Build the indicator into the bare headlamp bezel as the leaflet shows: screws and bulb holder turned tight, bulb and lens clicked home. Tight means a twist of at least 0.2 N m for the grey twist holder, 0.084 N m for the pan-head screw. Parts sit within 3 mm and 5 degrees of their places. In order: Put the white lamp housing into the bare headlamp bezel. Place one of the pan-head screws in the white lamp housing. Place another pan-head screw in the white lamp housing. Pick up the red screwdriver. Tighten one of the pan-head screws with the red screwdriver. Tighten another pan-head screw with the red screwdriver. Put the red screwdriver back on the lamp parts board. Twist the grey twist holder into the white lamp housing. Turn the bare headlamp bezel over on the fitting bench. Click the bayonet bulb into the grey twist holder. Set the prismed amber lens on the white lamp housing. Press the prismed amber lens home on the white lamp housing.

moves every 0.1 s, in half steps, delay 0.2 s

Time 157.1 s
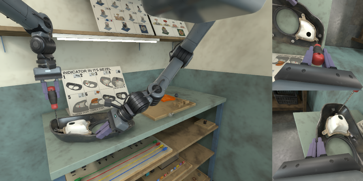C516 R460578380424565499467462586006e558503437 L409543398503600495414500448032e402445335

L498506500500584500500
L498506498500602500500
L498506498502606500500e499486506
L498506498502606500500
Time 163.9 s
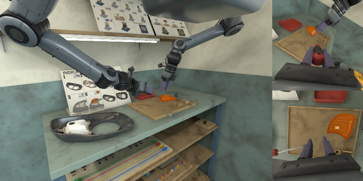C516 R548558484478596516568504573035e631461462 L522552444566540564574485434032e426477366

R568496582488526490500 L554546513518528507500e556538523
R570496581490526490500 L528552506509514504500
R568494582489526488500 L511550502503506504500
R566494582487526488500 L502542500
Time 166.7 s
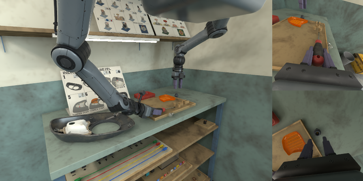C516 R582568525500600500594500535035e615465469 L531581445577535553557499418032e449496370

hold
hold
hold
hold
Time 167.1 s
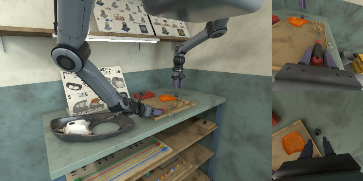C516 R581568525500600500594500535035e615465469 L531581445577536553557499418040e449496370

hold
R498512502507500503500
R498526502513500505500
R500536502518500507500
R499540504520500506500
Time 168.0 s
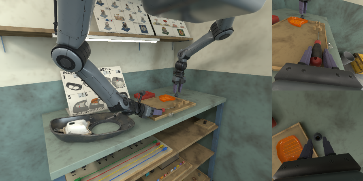C516 R581577526495599515594500535035e621468465 L531581445577536553557499418040e449496370

R498518502
R498514502
hold
hold
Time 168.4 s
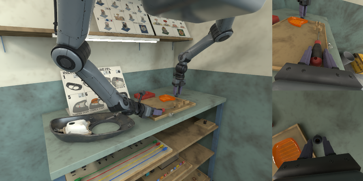C516 R581582527493599516594501535035e619471465 L531581445577536553557499418040e449496370

R502500500500500500465
hold
R500500500
hold
hold
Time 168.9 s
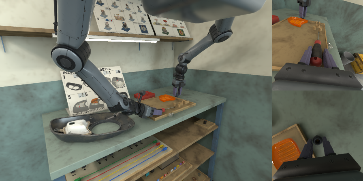C516 R581582527493599516594501535024e619471465 L531581445577536553557499418040e449496370

hold
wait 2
R500488500 L500500500500500500508
R500472500 L500498500
R500448500e525466503 L500488500
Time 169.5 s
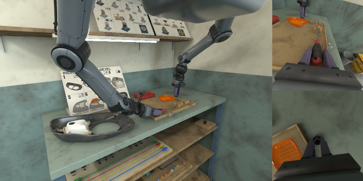C516 R581581527493599516594501535022e620470465 L531581445577536553557499418040e449496370

R492432493499500504500 L498474498
R468432472492496518500 L495462497
R440444445483494534500 L493454495
R420454431477494546500 L488438492
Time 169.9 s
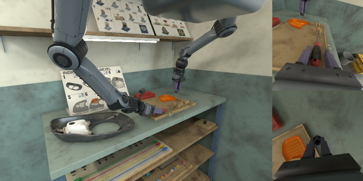C516 R578568525488598514593507536022e627463465 L531576445577536553557499418048e445493370

R413462424474492550500 L482424492495498497497
R410464423474492552500 L468422494481492488496
R412464420474492552500 L454426497466484476500
R412462420476492552500 L445430499457478468500
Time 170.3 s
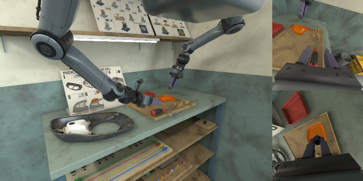C516 R560559509454589495582544535022e634460461 L526561443577536553559492420048e432483369

R412460422476492552500 L441436500452476465497e447462462
R417460423474492552500 L441438500452476465500e451462461
R417458423474492552500 L441436502452474465497e455464458
R416458421476492552500 L441438500450474464500
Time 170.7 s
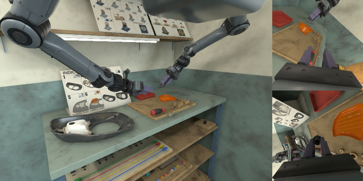C516 R541550491426563477557577528022e636464458 L514546443576536555565451442041e420475360

R417456423476492552500 L439438500450476464497
R421456426474494552500 L439438500450476464500
R423456426474494552500 L441438500450474465497
R425456426476492550500 L447444499454476467500
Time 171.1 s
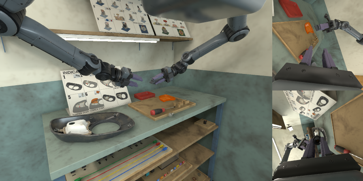C516 R524540474410525464522597513022e633474455 L500532443575536556554419479035e412467350

R426456428476492550500 L453452500461480471497
R428456429476494550500 L468466503474486481500
R433460434477494548500 L482478502483492487497
R451470451483496534500 L492492500
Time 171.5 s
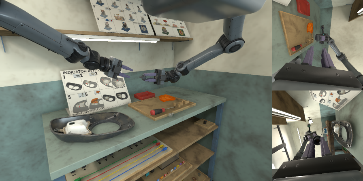C516 R507530458411483458484599495022e624490449 L490522443574537557537408511029e408462342

R469480470490498522500 L496498501498500498497
R489490486496498511500
R497498496
hold
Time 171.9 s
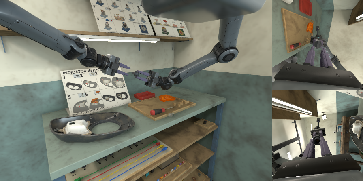C516 R500525450417463458465593485022e616498444 L489521443574537556534407516023e407461341

hold
hold
L512504508502500502500
L524508517505500503500e510506527
L527510521
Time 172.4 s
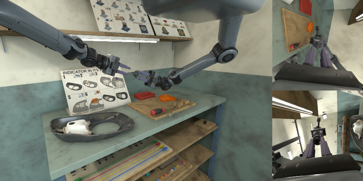C516 R500525450417463458466593485022e616498444 L489521443574537556534407515023e408462342

L524510519502502502500
L522512516
L519508512500500502500
L514506509
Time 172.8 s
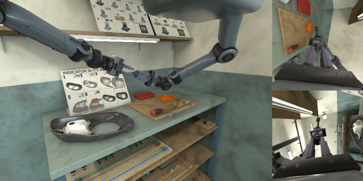C516 R500526451417463458466593485022e616498444 L495523447574536556536407513023e410464348

L508506509
L505504505
hold
hold
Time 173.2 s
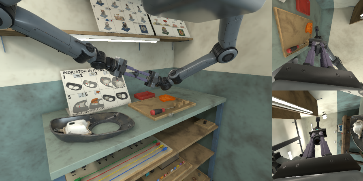C516 R500525451417463458466593485022e616498444 L498525450574537557536408513023e412465351

L500500500500500500477
hold
hold
hold
hold
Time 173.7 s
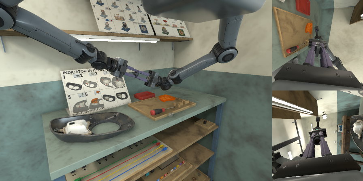C516 R500525451417463458466593485022e616498444 L498525450574537557536408513021e412465351

hold
hold
R500500500498500498500
hold
hold
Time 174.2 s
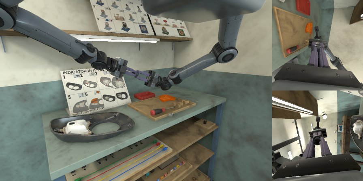C516 R500525451417463458465593485022e616498444 L498525450574537557536408513008e412465351

R500500500500500500518
hold
hold
hold
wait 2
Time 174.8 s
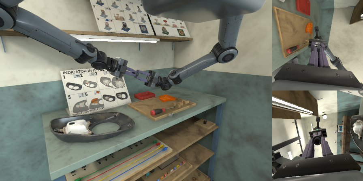C516 R500525450417463458465593485040e616498444 L498525450574537557536408513008e412465351

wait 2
R502502502
R514508507
R527514511502500500486
R532520508510498500500
R527526494520494500500 L498500498
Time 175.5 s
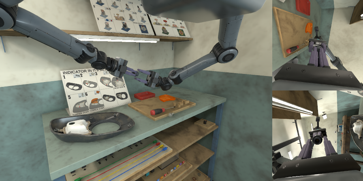C516 R502527451417463458466593485040e617497444 L498525450574537557536408513008e412465351

R497522464541488500500 L489504494496494501500
R463520432559484500500 L474510485488488502500
R448518417567482500500 L451520471477480507500
R450522414569482500500 L430528459467472509500
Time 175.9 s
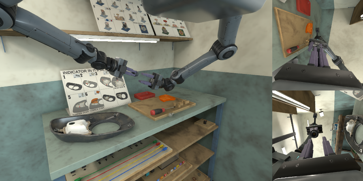C516 R504531447420474446466594505026e614490453 L497525449572538558536408516008e410465348

R450524416571482499500 L420534451461466510500e476468452
R448524417571482499500 L415536446459462511500e478464455
R449522421571480499500 L413536445458462513500
R449522421571482499500 L414536442458462513500
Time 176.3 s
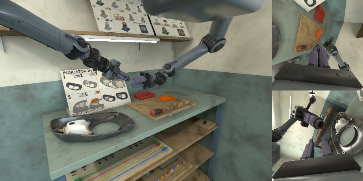C516 R493536428429507430461579547026e605482464 L481532439555558560535418546008e406459338

R449524423571484499500 L414536442457462511500
R449528421569486500500 L414536440457462511500
R449536423568494502500 L412534441458462513500
R451542422564502505500 L412534441456462513500e495476507
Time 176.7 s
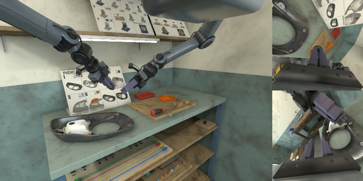C516 R480543408438548437451539578026e591479468 L460541424530582549520444581008e403453331

R455546422559508508500 L414534438455462511500e497476517
R457550423555512511500e429554452 L416532438457462511500e500484520
R459552423551516512500 L416532438458462513500e501490524
R462554426550516512500 L420532439458462513500
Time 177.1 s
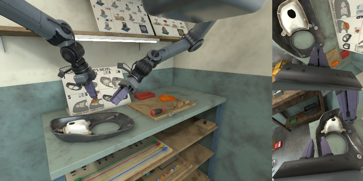C516 R471551393434565462452502588026e575487461 L443547413514595530500470595008e403449332

R467554438543516511500 L434536450465468509500
R474554454535514509500 L454542465475478505500
R482556483522510506500 L476548481484488503500
R488554509509504504500 L490550492
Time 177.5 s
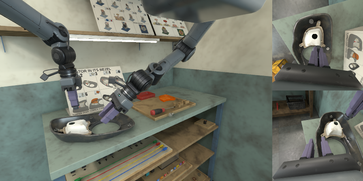C516 R463563378426566492462468587026e560499444 L427554400502600505476496597008e404450338

R492548518 L500544500
R495542515 L500534500
R494532511500502500500 L500520500
R496522509500502500474
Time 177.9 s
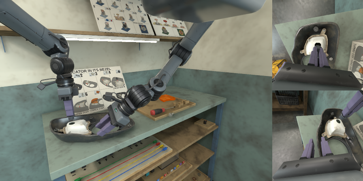C516 R461574379424565499466461585026e557501439 L425564399501600500473500596008e405455340

R499512504500500500500
hold
hold
hold
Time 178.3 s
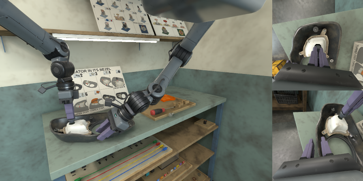C516 R460578380424565499466461586026e557502438 L425566398501600500473500596008e405455340

hold
hold
hold
hold
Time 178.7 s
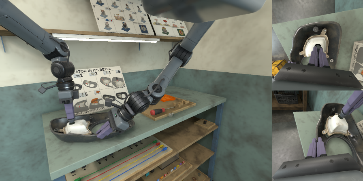C516 R460578380424565499466462586006e557502438 L425566398501600500473500596008e405455340

hold
R498502500
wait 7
L498506500
L498510500
L500512500
L500510500
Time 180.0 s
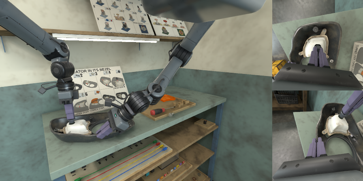C516 R460578380424565499466462586006e557502438 L425567399501600500473500596008e406456341

L500508500
hold
L500502500
hold
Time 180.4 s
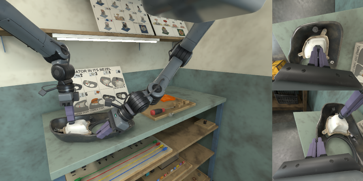C516 R460578380424565499466462586006e557502438 L425569399501600500473500596008e406457341

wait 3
L500504500
L500508500
L500512500
L500510500500502500500
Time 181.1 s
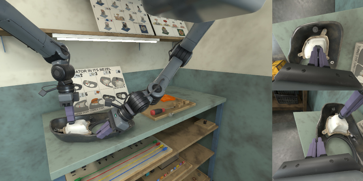C516 R460578380424565499466462586006e557502438 L425570399501600500473500596008e406457341

L502506500500520500500e500494510
L502504500500540500500
L502504500500548500500
L502504500500550500500
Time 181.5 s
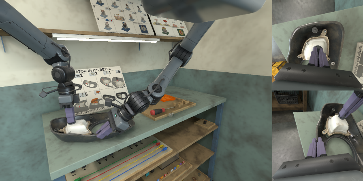C516 R460578380424565499466462586006e557502439 L425571399501600500483500599008e406456343

L502504500500550500500
L502502498500550500500
L502502498500552500500
L502502498500552500500
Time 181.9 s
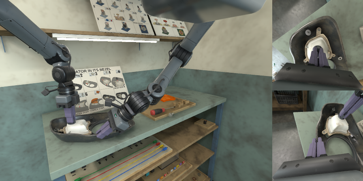C516 R460578380424565499466462586006e557502438 L425571399500600500520500598008e406455345

L502502498500550500500e500486512
L502502498500550498500
L502502498500550498500
L502502498500546500500
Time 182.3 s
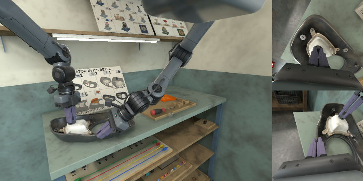C516 R460578380424565499466462586006e557502438 L425571399500600500555500583008e406452347

L502502498500528500500
hold
hold
L502502498500514500500
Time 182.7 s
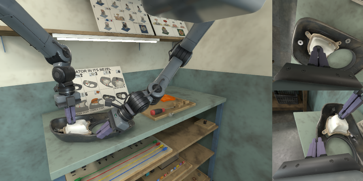C516 R460578380424565499466462586006e557502438 L425571399500600500575500566008e406451348

L502502498500522500500
L502502498500516500500
hold
hold
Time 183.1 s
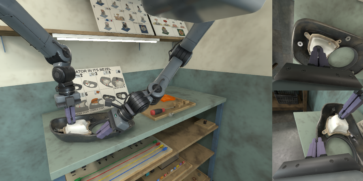C516 R460578380424565499466462586006e557502438 L425571399500600500581500559008e406451348

L502502498500506498500
L502502498500512498500
hold
L502502498498504500500
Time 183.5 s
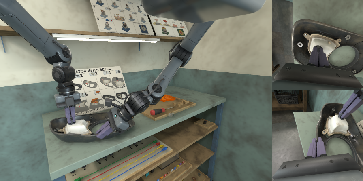C516 R460578380424565499466462586006e557502438 L425571399500600500583500555008e406450348

hold
hold
L502502498500500500516
L502500498500498500500
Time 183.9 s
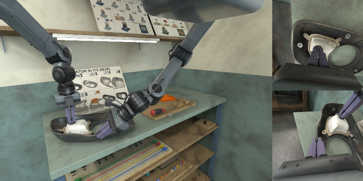C516 R460578380424565499466462586006e557502438 L425571399500600500584500554008e406450348

L502500498498496500500
L502500498498494500500
hold
hold
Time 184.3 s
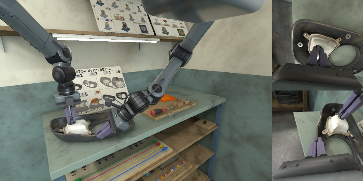C516 R460578380424565499466462586006e557502438 L425571398500600499582500557024e406451348

hold
L498498502
L498488502
L500476500
L500464500
L500454498502500500500
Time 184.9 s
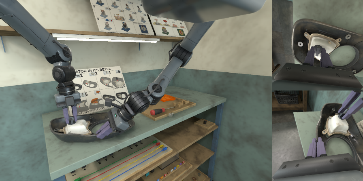C516 R460578380424565499466462586006e557502438 L425569398500600499582500557024e406449347

L496436493506504499500
L494424479512510500500
L487438456525520501500
L482458432537530502500
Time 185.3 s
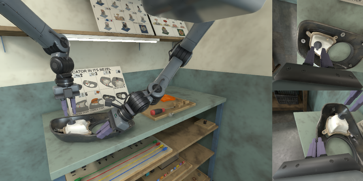C516 R460578380424565499466462586006e557502438 L425557397500600503583498555024e403442338

R500502500 L481470420544534503500
L484470424546534503500
L486470425546534503500
L486470425546536503500
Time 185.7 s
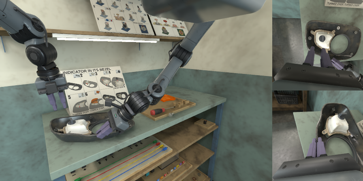C516 R460578380424565499466462586006e557502439 L421548383502595530593488534024e406439296

L484468422546536503500
L482466416548536504500e591482387
L482464414550538504500e579478420
L484462411550540504500e558482445
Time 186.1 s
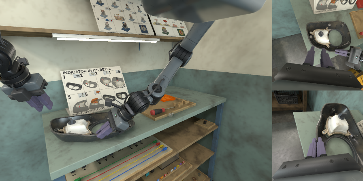C516 R460578380424565499466462586006e557502439 L418540366511580559599484503024e426438264

L484462415547538502500e536488468
L489466417545534501500
L490472433537528500500
L493482455525520501500
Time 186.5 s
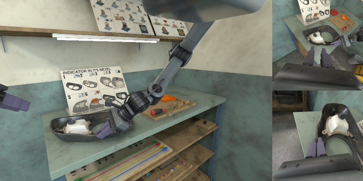C516 R460578380424565499466461586006e557502439 L414532347528556578595493471024e436435255

L497492476514512499500
L500498492
hold
hold
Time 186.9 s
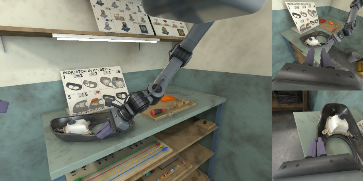C516 R460578380424565499466462586006e557502439 L413528338538542582591500458024e435434256

L500500500
R500494500498500498500
R498482502492502493500
R496464503483504489500
